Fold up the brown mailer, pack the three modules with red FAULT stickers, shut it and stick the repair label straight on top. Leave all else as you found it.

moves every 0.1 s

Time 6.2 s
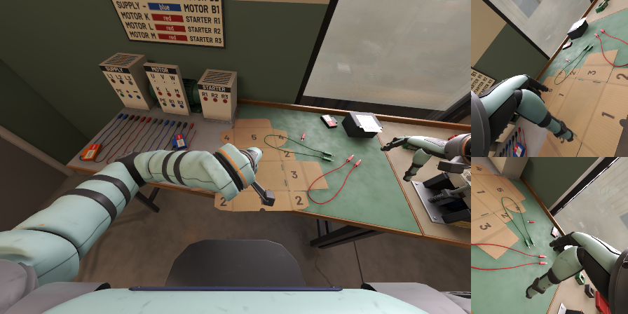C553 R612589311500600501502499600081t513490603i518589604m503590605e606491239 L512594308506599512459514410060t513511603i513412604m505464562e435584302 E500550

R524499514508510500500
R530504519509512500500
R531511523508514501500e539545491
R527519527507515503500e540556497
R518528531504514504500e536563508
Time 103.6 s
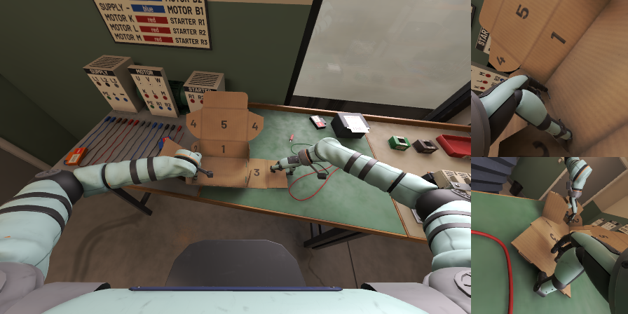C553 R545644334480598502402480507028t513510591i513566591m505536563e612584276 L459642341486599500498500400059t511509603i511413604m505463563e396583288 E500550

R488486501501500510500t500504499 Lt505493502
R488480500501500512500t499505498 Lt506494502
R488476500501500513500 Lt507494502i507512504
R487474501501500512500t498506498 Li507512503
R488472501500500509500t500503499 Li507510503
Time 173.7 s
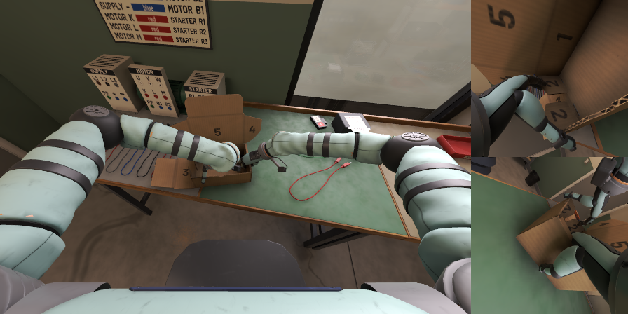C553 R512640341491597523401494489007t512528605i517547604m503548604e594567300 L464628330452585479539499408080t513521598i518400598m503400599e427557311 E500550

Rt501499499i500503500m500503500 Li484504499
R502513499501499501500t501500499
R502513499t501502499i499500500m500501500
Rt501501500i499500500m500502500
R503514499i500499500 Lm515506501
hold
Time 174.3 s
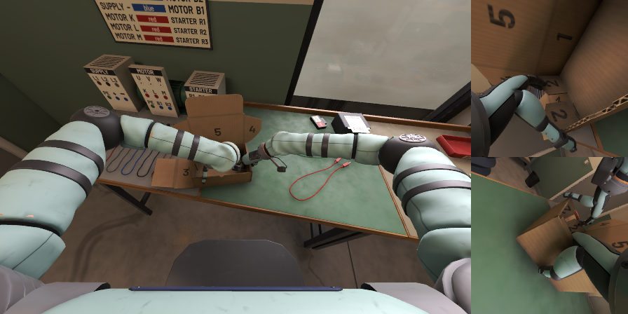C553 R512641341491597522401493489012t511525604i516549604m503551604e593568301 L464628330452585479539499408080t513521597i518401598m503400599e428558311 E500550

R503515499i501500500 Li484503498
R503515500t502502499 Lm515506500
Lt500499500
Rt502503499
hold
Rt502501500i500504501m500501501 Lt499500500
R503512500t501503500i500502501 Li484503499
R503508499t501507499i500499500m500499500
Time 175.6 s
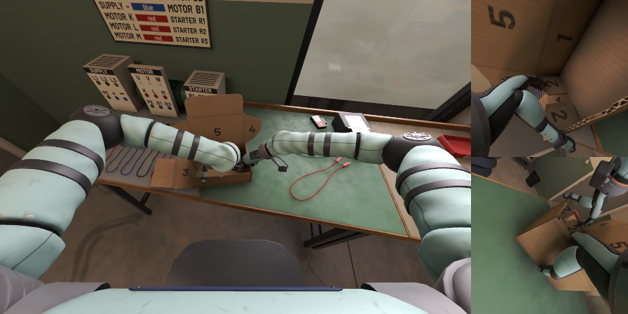C553 R512639340491597523401494488012t513527604i517551605m503552605e594567300 L464628330452585480539500408080t512521597i518401599m503401599e427557311 E500550

R500496499i500501501 Li484501498
R499497499
Ri501499499m500499499 Li484501497
Lt501500500
hold
hold
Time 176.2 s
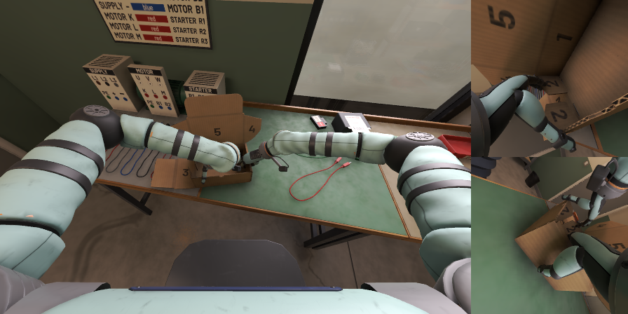C553 R512638340490597523401493488014t513526605i518553605m503553606e595566300 L464628329452585479539500408080t512521597i518401598m503400599e427557310 E500550

R500500500 Lm516504499
R500502500m501498499 Lt501500500i484501497
R499504499i499499500
R499504499
R499504500 Li484501498m517504500
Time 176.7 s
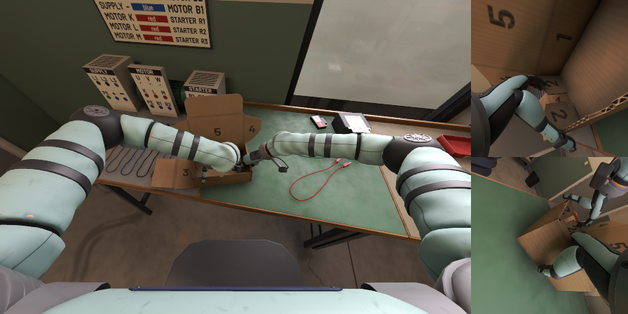C553 R512639340490597523401493488013t513526605i518552605m504552605e595567299 L464628329452585479539499408080t513521597i518401597m503400599e427557310 E500550

R500505500
hold
R500504500m499500500 Lt501500500
hold
hold
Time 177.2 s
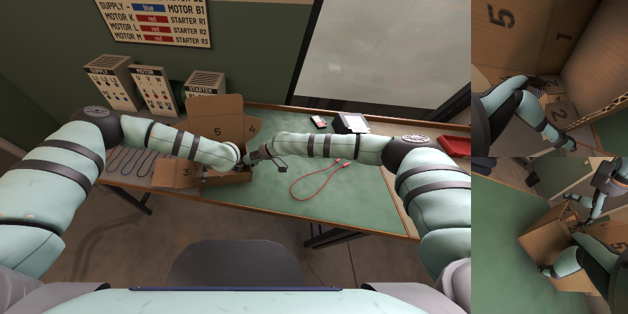C553 R512640340491597523401493488013t513526605i517552605m503552605e594568300 L464628330452585479539499408080t513521597i518400598m503399599e427557311 E500550

R500501500499500498500 Lt501500500
R500498500498501496500t500502500
R500496500499501496500i500499500m500498501
R500495500499500497500i500498500 Lt502500500m517505500
Rm500497500
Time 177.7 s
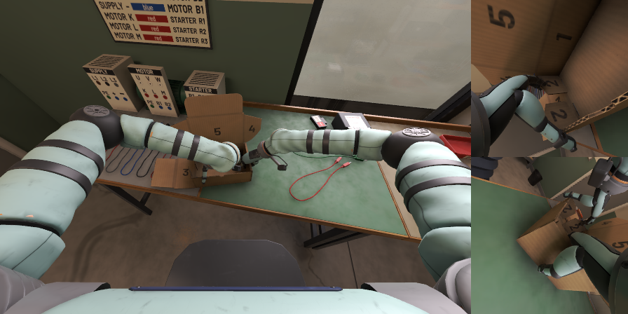C554 R513639340496598520401498489012t513528605i517552606m503552606e593564301 L464628330452585479539499408080t514521597i518400598m503399599e427557310 E500550

R499498500 Lm517506500
Rt500504500m500497499 Li484502498
Rt500506500m500498499
hold
Rt500507497i500494498m501496498 Lt502500501
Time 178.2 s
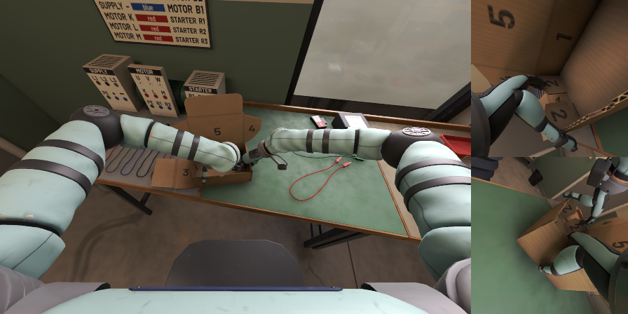C554 R513639340496598520401498489008t513530605i517551606m503550606e593564301 L464628329452585479539499408080t514521597i518400598m503400599e427557310 E500550

Rt502520491i499486494m501491496 Li484502499
Rt504531482i499478490m501487494
Rt505534479i499477488m500486493 Lt502499500
Rt505533480 Lt501498500
hold
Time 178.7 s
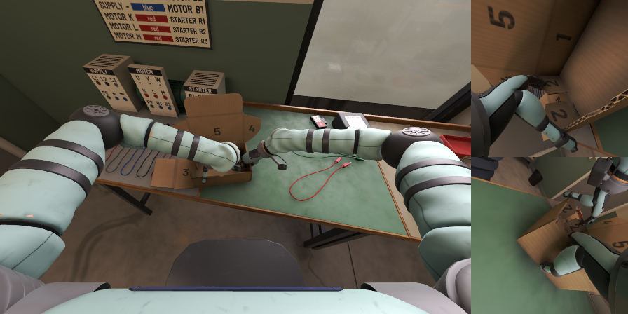C554 R513639340496598520401498489003t512533604i517548605m501548605e593564301 L464628329452585479539499408080t514522597i518400598m503400599e427557310 E500550

R499498499 Li484502498
Ri499479489
R499498499
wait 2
R499500500
R499502500 Lt502500500
R499504499
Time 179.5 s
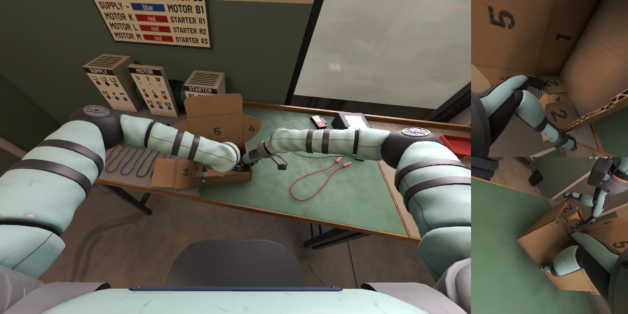C554 R513639340496598520401498489003t512532604i518547605m500548605e592565301 L464628329452585479539499408080t514521597i518400598m503400599e427557310 E500550

R499506499
R499508499e497503501 Lt502500500i484503497
R499509499
R500510499m504489495 Lm516507501
R500511499 Lt502500500i484504499
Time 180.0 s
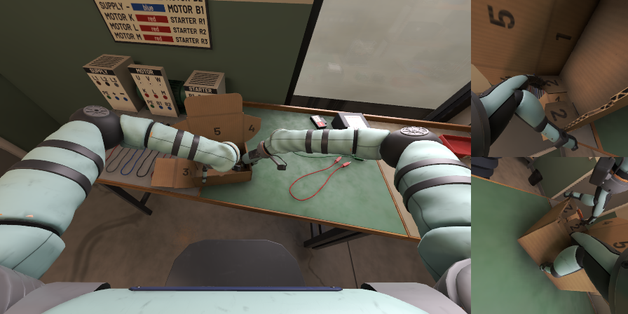C553 R513639341496598521401498489003t512532604i518547604m501548604e592564302 L464628330452585479539499408080t516521597i518399596m504399599e427557311 E500550

Lt498498502i495500500m505503501
R499511499 Lt498494503i498502501m501503501
Lt498494503i499502501m500503501
Lt499494502
hold
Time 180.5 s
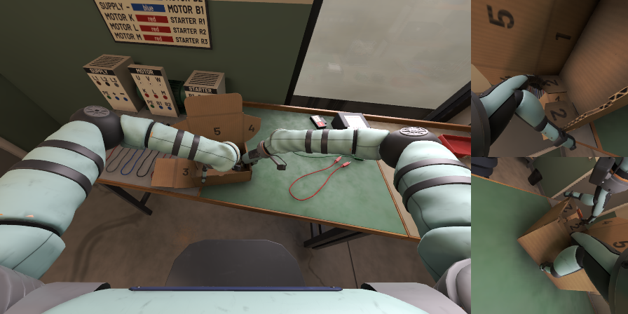C553 R512639341496598521401498490003t512532604i518547604m504548604e592565302 L464628330452585479539499408080t513519598i518399596m502399599e427558311 E500550

R499499501500500500500 Li500502501
hold
hold
R499501499
hold
R499498499
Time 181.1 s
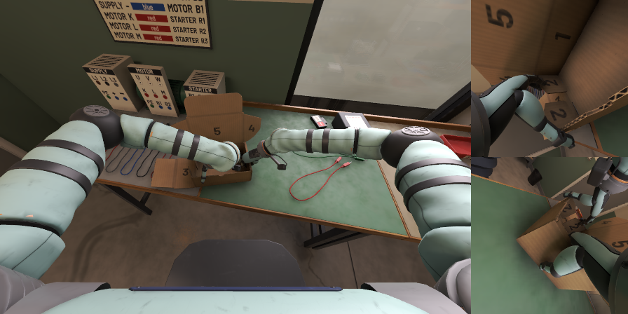C554 R513639341495598521401498490003t513532604i518547604m504548605e592564301 L464628329452585478539499408080t512518599i519400597m502400599e427557310 E500550

hold
hold
R499499499
R499502499t502522490i499487494m500492496 Li499501501
R500508497t500504499i500498499m500499499
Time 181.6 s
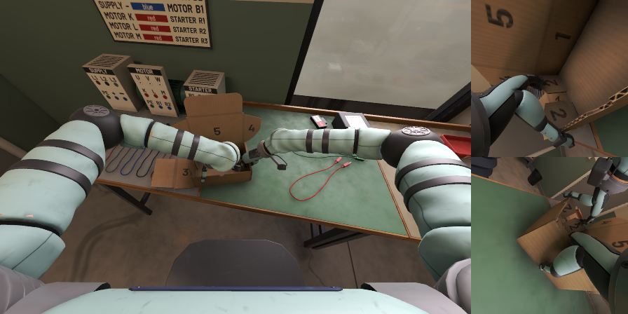C554 R513639341495598521401497490003t513532604i519547604m504548605e592564301 L464628329452585478539499408080t512517599i519400597m502400599e427557310 E500550

R500512497499500499500t500499500i500501500m500501500
R500512497t501499500i499502500m500502500 Lt500497502i499502501m502503501
Ri500501500m500501500 Lt500498501
R501508499t502501499i500501500m500501500 Lt500499501i499501500m502502501
Rt502500499i500502500m500502500 Lt501499500i499500500
Lt501500500
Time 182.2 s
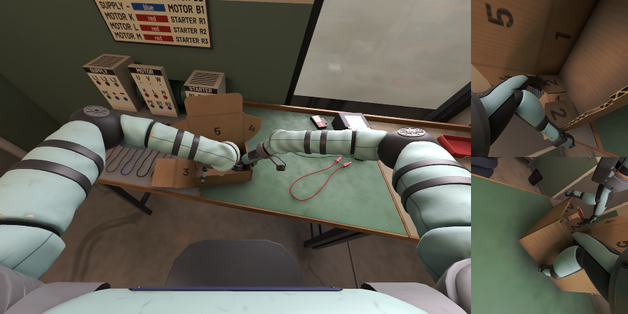C553 R512641340496598520401498490010t512527604i518550604m504551605e592565302 L464628330452585478539499408080t512518599i519400597m502400599e428557311 E500550

Ri500502500
hold
Rt501499500i500502501 Lt500501500m502501501
Rt500502500i499501500 Li499499499
Rt500506499i499498500m500499500
R502506499t500509498i499496499m500498499
R502501499t500506498i500497499 Li499500500
R502497500i500499500m500499500 Lt501498501m502502501
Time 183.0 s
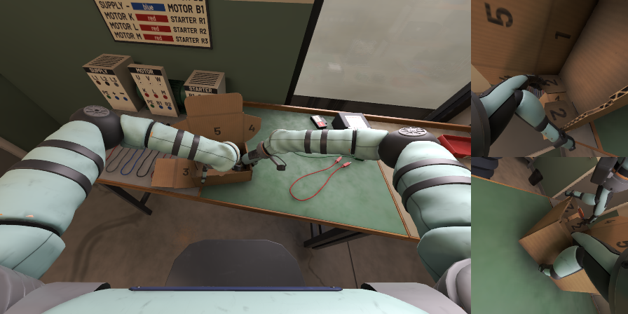C554 R513640340497598519401499490008t513529604i517549604m504550604e592565302 L464628329452585478539499408080t512520598i519400597m502399599e428557310 E500550

R501494500t500502499i500501500m500501500 Lt501497502i499501501m502503501
R500493501502499501500t500498501i500503501m500503501
R499494506502498503500t500495501i500504501m500503501
R499496509502497504500 Lt501497501
R499498509502497504500i501502500m500501500 Lt501498501i499500500m502501501
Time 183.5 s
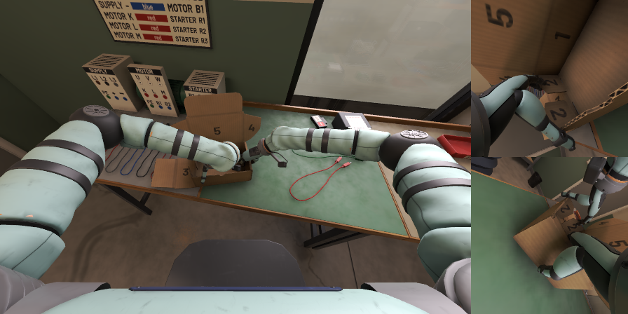C554 R512638343492597522401495486016t513526604i517554606m504554605e593566301 L464628329452585478539498408080t512519599i519399597m502400599e427557310 E500550

R500499507502498503500m500501500 Lt501499500m502501500
R500502503
R499503500
R500503499m500499500 Li499499499
R500503499 Li499500500
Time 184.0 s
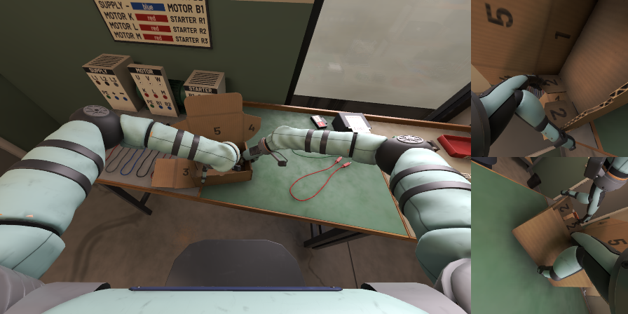C554 R512639345490597523401493485017t513525604i518555605m504555606e592569300 L464628329452585478539499408080t513520598i519399597m502400599e428557310 E500550

Ri499499500
Lt500497502i498501501m502502501
hold
Ri500499500m500499499 Lt500497501
Lt501498501i499501500
Li499500500
Rt500503500i500495500 Lt501500500
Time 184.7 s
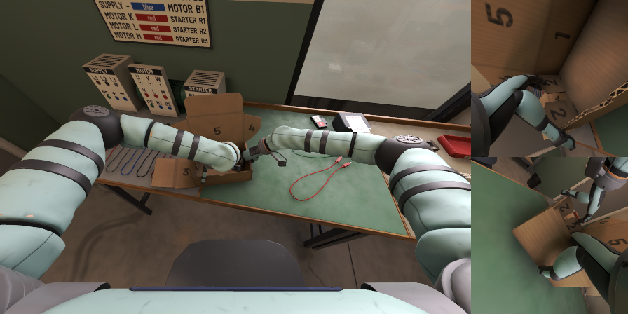C554 R512639345490597523401493485017t513525604i518554605m504554605e592569300 L464628329452585478539499408080t512519599i519399597m502400599e428557310 E500550

Rt500504500i500494500m500501500 Lm502501501
Ri500500499
Rt500504500i500501499 Li499500499
Rt500504500
Rt500499500i500499500
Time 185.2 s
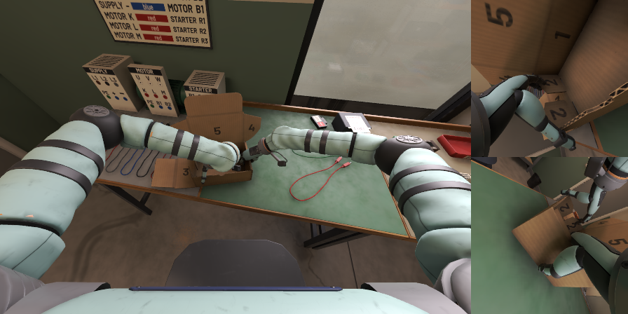C554 R512639345490597523401493485013t513529605i518554605m504555605e592569300 L464628329452585478539499408080t513520598i519399597m502399599e428557310 E500550

Rt500503499i500495499m500499500
Rt500507497i500492498m500498499 Lt500496502i498502501m502503501
Rt501509497m500497499 Lt500495502
hold
hold
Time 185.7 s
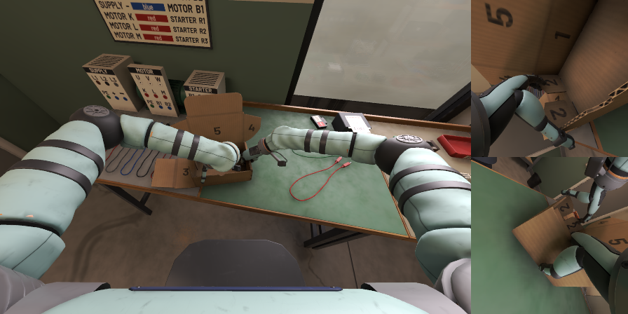C554 R512639345491597523401494486008t513530604i518549604m504552604e592569300 L464628329452585478539499408080t512518599i519399597m502400599e428557310 E500550

Rt501508497 Lt501496502
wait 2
Rt501510497i499496499m500499500
R500500499i499495499m500498500 Lt501497501
Rt500503499i500498500m500499500 Lt501498501
R500500499t500499500i501501500m500501500
Li499501501
Rm500501500 Lt501499501
R500502499
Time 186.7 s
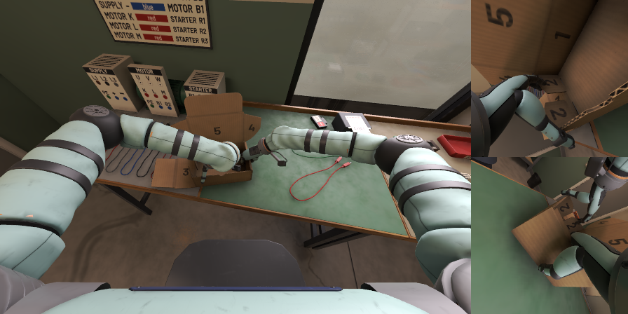C554 R512639345491597523401494485010t513529604i518551605m504552604e592569300 L464628329452585478539499408080t512518599i519399597m502400599e428557310 E500550

R500503499m500499500 Lt501499500i499500500m502502500
R501504499 Lt501499500
R501505499i499499499 Lt501500500
R501505499 Lm502501501
hold
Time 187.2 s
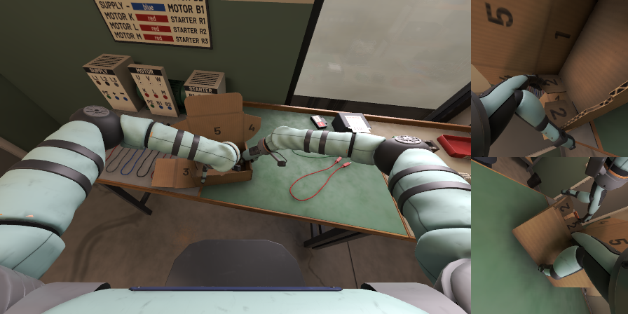C553 R512640345490597523401494485010t513528604i518550604m504551604e592570300 L464628330452585478539499408080t512519599i519399597m502400599e428557311 E500550

Rt500502499 Lt500499500
hold
Rt500499500i500503501m500502501
Rt500503500i500501501m500501501
Rt501507498i500498499m500499500
Rt501512497i500493498m500497499
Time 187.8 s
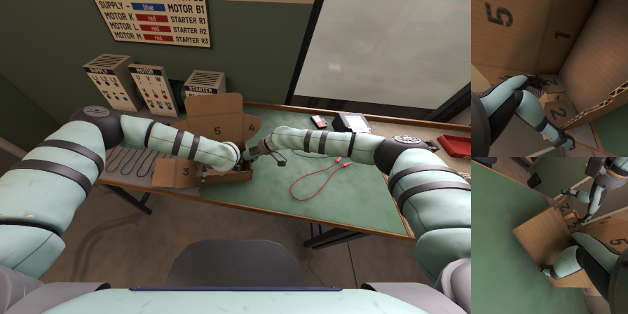C553 R512640345490597523401494485011t513529604i518552605m504552605e592570300 L464628330452585478539499408080t512519598i519399597m502399599e428557311 E500550

Rt501513496i500492497m500496498
Rt502516494i499490496m500495498
Rt502519492i499488495m500494497
Rt503524489i499486494m500493497
hold
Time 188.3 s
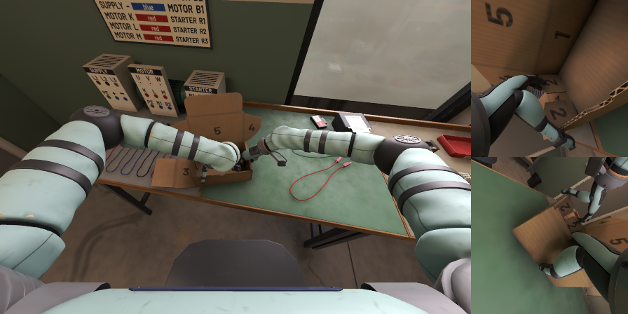C553 R512640345491597522401494486005t513531603i517547603m504548603e592569301 L464628330452585478539499408080t512519598i519399597m502399599e428557311 E500550

Rt503525488i500488495m500495498
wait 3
R501506499t502520492i498491497m501497499
R501507499t502515494i499494498m500498500
R501509499t501512496i499496499m500499500
R501511499t501510497i500497499
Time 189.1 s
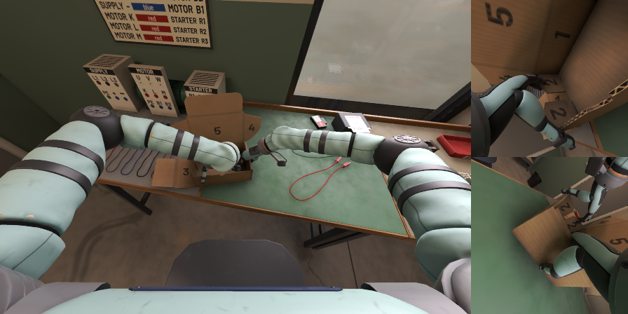C553 R512640346491597523401494486005t513531604i518547604m504548604e592570301 L464628330452585478539499408080t512519598i519399597m502399599e428558311 E500550

R501512499t501509497i500498499m500501500
R502513499t501508497i500499499
R502514499t501507498
R502515499i499500500
Rt501507498
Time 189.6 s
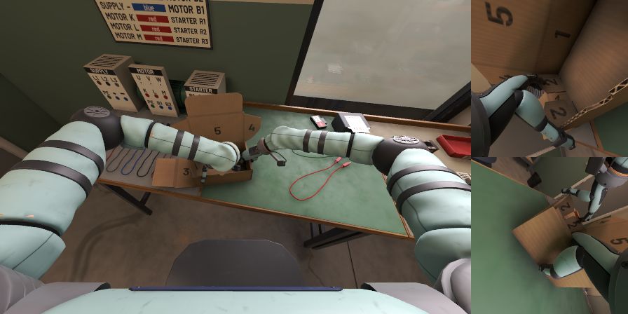C553 R512640346491597522401494486007t512529604i518548603m503549604e591570301 L464628330452585478539499408080t512519598i519399597m502399599e428558311 E500550

Rt501506498
hold
Ri501500500
hold
R503515500t501506499m500501501
R503516500
R502517499
hold
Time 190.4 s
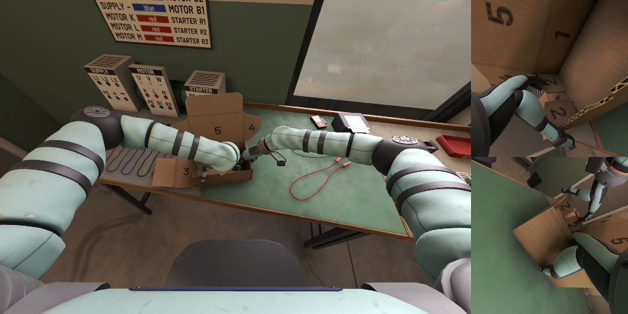C553 R512640346491597522401494486008t512529604i518549604m503550605e591570302 L464628330452585478539499408080t512519598i519399597m502399599e428558312 E500550

R503517500 Lm502502500
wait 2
R502513500t502512496i499496499m500498499 Lt500498501i498502501m502503501
R502509500t502516494i499493498m500496498 Lt500497502
R502505500t502512496i500495499m500497499e502502498 Lt500496502i498503501
R501500499t501502499i500502500m500502500
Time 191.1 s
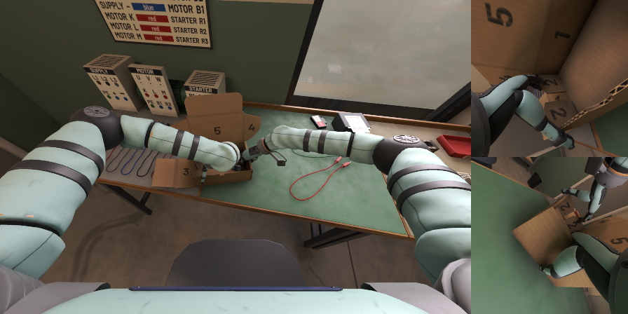C553 R512640346492597522401495486006t512530604i517548604m503549604e591569301 L464628330452585478539499408080t511518599i519399597m502400599e428558311 E500550

R501497499t500495500i500506501m500505501 Lt502497501
R501495499t500495501i500506501m500505501 Li499501501
R500494499t500492501i500508501m500506501
R500494498t500495501 Lt501498501
R500495498t500495500i500507500m500506500 Lt501499501
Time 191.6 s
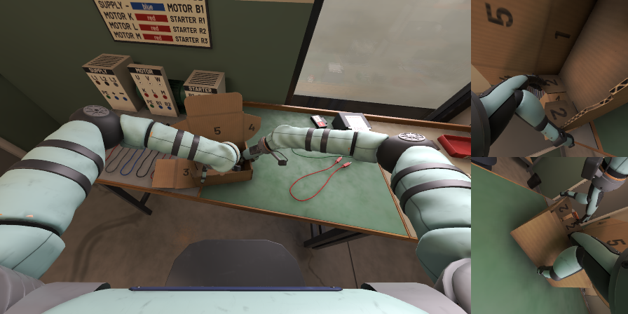C554 R512638345490597523401494485022t513523605i518557605m503557606e592568300 L464628329452585478539499408080t512517599i519400598m502401599e427557310 E500550

R499495499t500498500i500502500m500503500 Lt501500500
R499496499t500496500i500502500m501505500 Lt501501500i498500500m502501501
R500497499
Rm500502500
Rm500499500 Lt501501499
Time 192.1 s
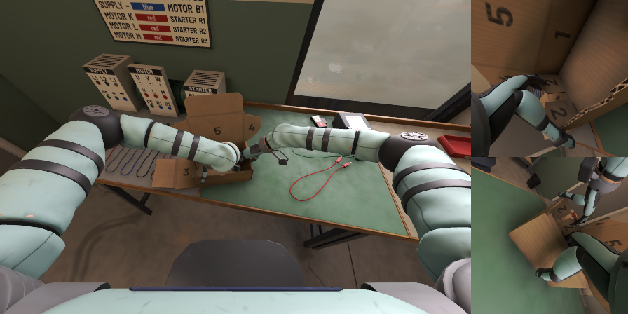C554 R512637345490597523401493485031t512519605i518562606m504563606e593567300 L464628329452585478539499408080t512518599i519400597m502400600e427557310 E500550

Li498499499m502501500
hold
Ri500498500
hold
Rt500502499m500499499 Lt500499501
R500501500t501507499i500495499m500497499 Li498500500
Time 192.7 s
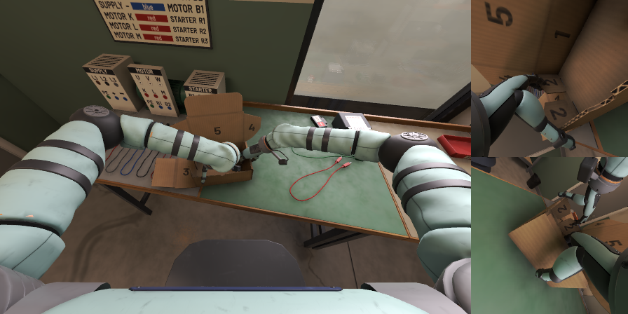C554 R512637345490597523401493485030t512519605i518561606m504561606e593567300 L464628329452585478539499408080t513519598i519399597m502400599e427557310 E500550

R501502501500499500500t501514497i500491498m500495499 Lt500498502i498501501m502502501
R501502502t502524492i499484495m500491497
R500503502t502522492i499485496 Lt501497501
R500503500i500489496 Lt501498501i498501500
R499504499t501510497i500493499m500497500 Lt501499500
